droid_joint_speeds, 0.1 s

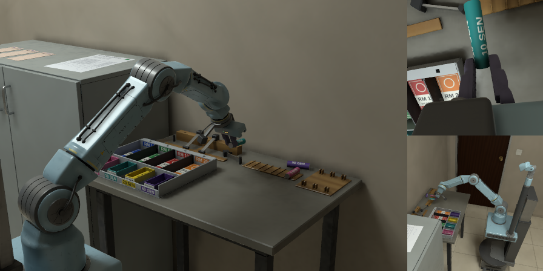R joints 10 48 17 72 -32 43 2, 769 -5 114, 44 0 -90, 0 -100 0, 18. Torso joints 444. Base. Camera -616 -1030 724, 73 60 -32, 63 -78 -1

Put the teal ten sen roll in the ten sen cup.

[-0.27, -0.35, -0.10, 0.64, 0.03, -0.15, 0.42, 1.00, 0.000, 0.000, 0.000, 0.00]
